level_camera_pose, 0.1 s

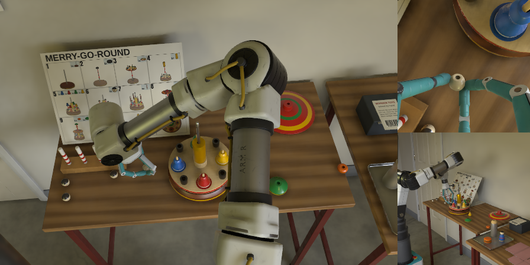R -202 942 535, 13 99 11, 7 10 -99, 13, tips 0 -28 203, 7 4 199, -2 2 197. Base. Camera 979, -4 81 58, 100 4 0
R450736384513599511507510401013t500500500i500500500m500500500 B500500500

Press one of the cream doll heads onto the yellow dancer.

R449735385504600508487508401000t500508498i496498499m506491496
